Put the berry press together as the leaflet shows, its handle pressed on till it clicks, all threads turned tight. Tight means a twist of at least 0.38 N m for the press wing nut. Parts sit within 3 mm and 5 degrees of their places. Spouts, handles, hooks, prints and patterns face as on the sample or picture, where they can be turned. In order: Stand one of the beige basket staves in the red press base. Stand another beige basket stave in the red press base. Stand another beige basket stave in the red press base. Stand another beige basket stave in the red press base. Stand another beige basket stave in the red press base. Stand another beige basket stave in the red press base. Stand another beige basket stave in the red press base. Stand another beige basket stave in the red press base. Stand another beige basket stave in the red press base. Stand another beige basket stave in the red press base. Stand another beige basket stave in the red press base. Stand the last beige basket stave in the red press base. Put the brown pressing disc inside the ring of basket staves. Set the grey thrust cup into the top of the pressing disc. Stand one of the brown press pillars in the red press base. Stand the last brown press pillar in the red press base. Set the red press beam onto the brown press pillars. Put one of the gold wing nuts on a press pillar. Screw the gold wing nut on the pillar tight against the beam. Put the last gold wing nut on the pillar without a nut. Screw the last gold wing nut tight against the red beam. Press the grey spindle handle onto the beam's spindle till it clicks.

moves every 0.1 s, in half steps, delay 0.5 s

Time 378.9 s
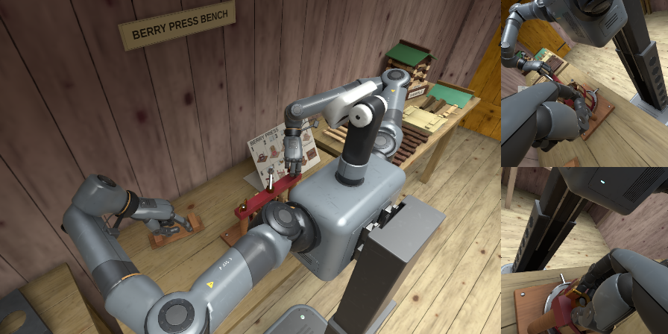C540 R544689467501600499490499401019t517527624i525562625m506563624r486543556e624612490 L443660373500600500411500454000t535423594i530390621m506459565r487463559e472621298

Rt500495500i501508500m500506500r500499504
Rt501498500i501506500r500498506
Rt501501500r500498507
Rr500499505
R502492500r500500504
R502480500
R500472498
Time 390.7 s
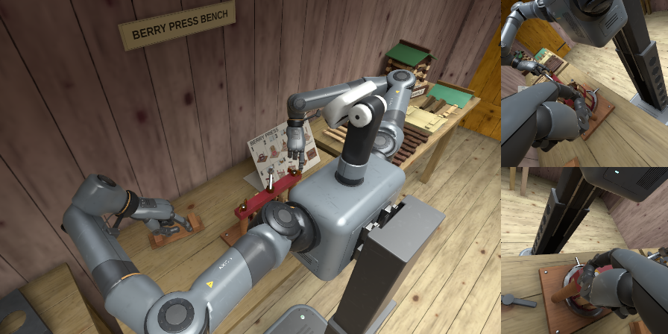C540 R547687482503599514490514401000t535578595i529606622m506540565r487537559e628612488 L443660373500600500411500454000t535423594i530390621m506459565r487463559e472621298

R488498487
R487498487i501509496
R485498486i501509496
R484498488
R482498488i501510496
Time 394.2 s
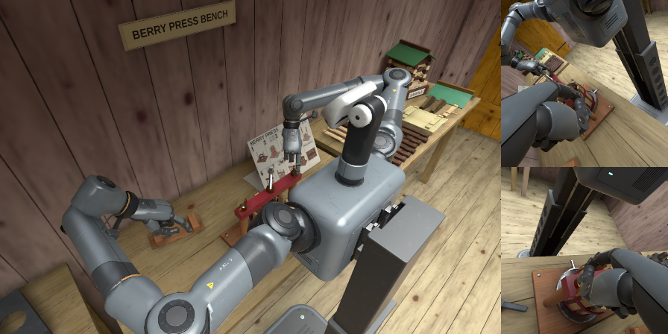C540 R543684478502599514492514401000t535578595i530610620m506540565r487537559e625611489 L443660372500600500411500454000t535423594i530390621m506459565r487463559e472620298

R498500500
R481490504500502500500
R459480507500506500500 L500502498
R423480505500510500500e436486521 L498502498
R391484502500514500500e406486526
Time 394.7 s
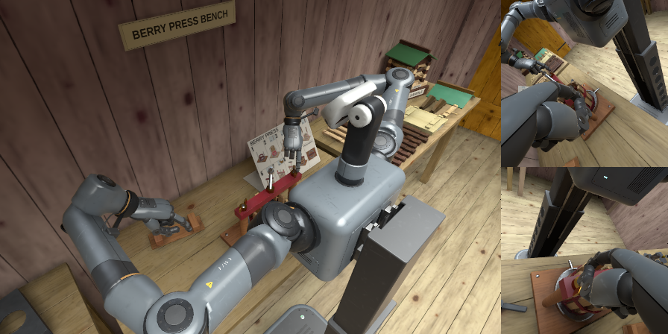C540 R544682478503599514490514401000t535578595i530610620m506540565r487537559e626610488 L443660373500600500411500454000t535423594i530390621m506459565r487463559e472620298

R376486487500518500500e392492523
R374488466500520500500e393494513
R384488441500520500500e399490502
R397488418500520502500e407486494
R416494399502520502500e421484489
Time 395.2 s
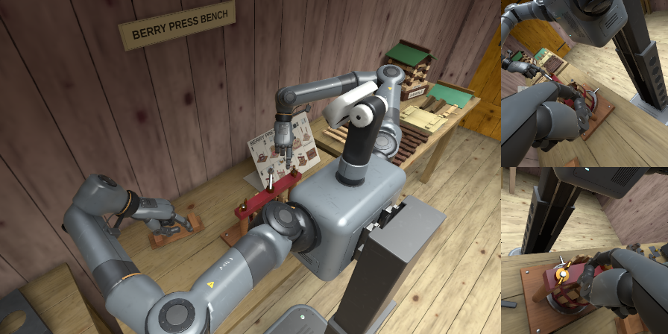C540 R529678479504599514483514402000t535578595i530610620m506540565r487537559e612608493 L443660373500600500411500454000t535423594i530390621m506459565r487463559e472620298

R434500389502518502500e430482482
R457504398500516502500e449480481
R477508419500512502500e465484484
R490514444500508502500e478490489
R497516467e485496493
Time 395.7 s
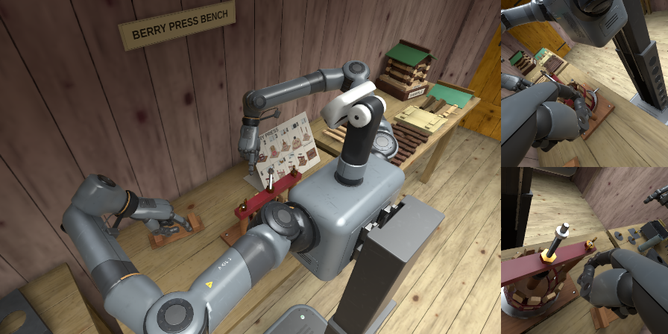C540 R499675462508599513465515407000t535578595i530610620m506540565r487537559e585605493 L443660373500600500411500454000t535423594i530390621m506459565r487463559e472620298

R502512484
hold
hold
R500498500
R500500498
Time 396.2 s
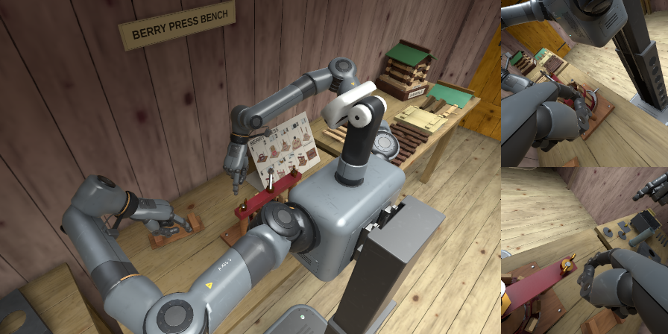C540 R492678443509599513457516411000t535578595i530610620m506540565r487537559e575602489 L443660372500600500411500454000t535423594i530390621m506459565r487463559e472621298

R507502489
R515506481
R517506477
R518506475
R518508475
R517508477e503490497
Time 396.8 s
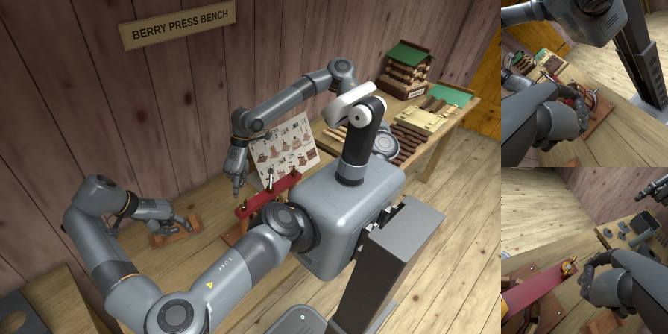C540 R493679442509599512457515411000t535578595i530610620m506540565r487537559e575602489 L443660373500600500411500454000t535423594i530390621m506459565r487463559e472621298

R515510481e501490496
R512514484e498496498
R508522490e496502499
R502526498e494506501
R495522503e491508502
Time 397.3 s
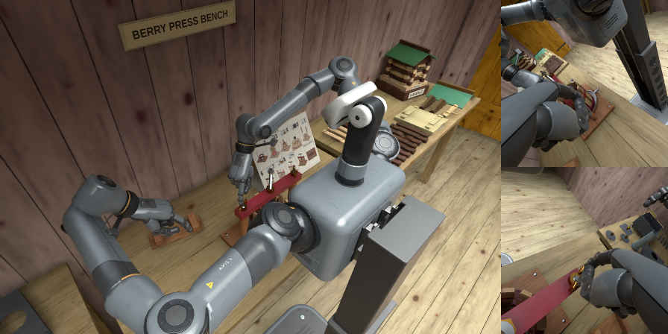C540 R498681435509599513457515411000t535578595i530610620m506540565r487537559e576600488 L443660373500600500411500454000t535423594i530390621m506459565r487463559e472621298

R491514504e491506502
R490506506e492506500
R489502506e494506501
R491500504500500502500e498504502
Ri500499501e500498500
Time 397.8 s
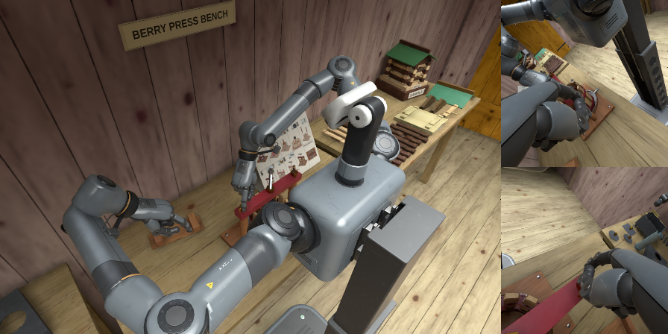C540 R499686433509599512456515411000t535578595i530610620m506540565r487537559e575600488 L443660373500600500411500454000t535423594i530390621m506459565r487463559e472621298

hold
hold
R486500507
R479500510
R475498513
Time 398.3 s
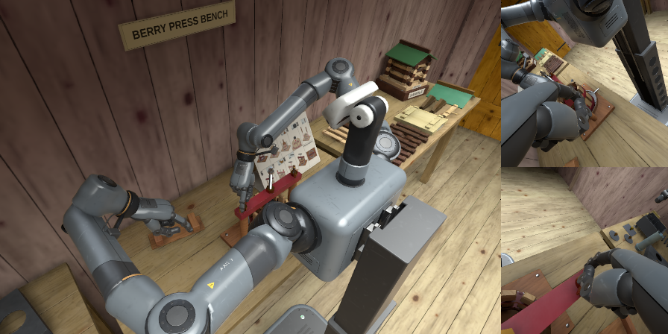C540 R498687434508599512458514411000t535578595i530611620m506540565r487537559e573602488 L444660372500600500411500454000t535423594i530390621m506459565r487463559e472620298

R469500518i500499500
R464500523
R461498526
R461498526i500496501
hold
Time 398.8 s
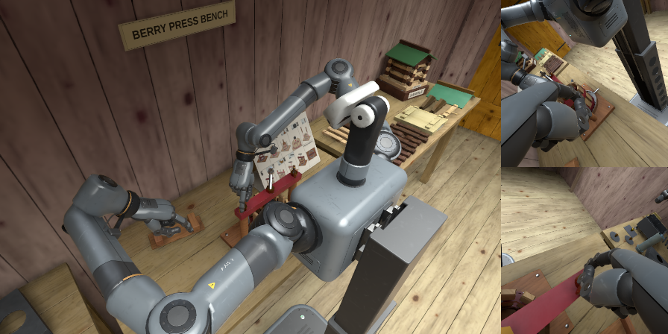C540 R497687434509599512459514410000t535578595i530611621m506540565r487537559e572603488 L444660372500600500411500454000t535423594i530390621m506459565r487463559e472620298

hold
Ri499495502
R467496519i499492503
R475496513i499491504
R484496507
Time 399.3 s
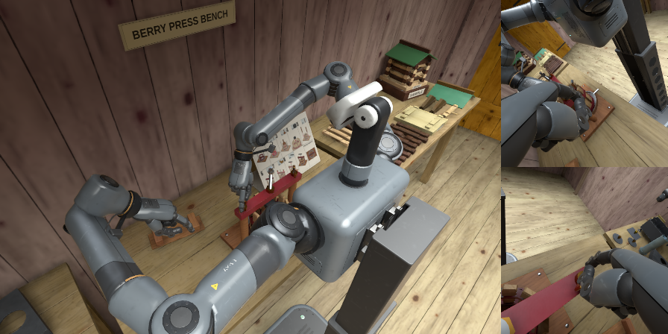C540 R497688435509599512463515408000t535578595i530614618m506540565r487537559e571605489 L445659372500600500411500454000t535423594i530390621m506459565r487463559e472620298

R494498501i499493503
R500496498i499492503e514476493
R502488500
R499480504
R497474503
R497474503
